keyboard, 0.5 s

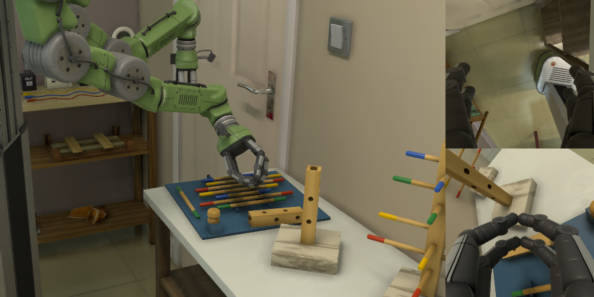R 94 585 1362, 44 57 -70, -82 57 -5, 0, tips 19 -8 143, 18 6 143, -18 7 143, -18 -6 143. L -101 524 1869, 0 100 0, 14 0 -99, 126, tips 18 74 147, 18 -74 147, -18 -74 147, -18 74 147. Base. Camera 712, 1 35 94, 100 -3 0

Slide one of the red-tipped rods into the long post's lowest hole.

R> a25 f25 w43 i25 e23 j1 z14 thumb 0 -6 3 index 0 8 4 middle 0 9 4 ring 0 -9 4
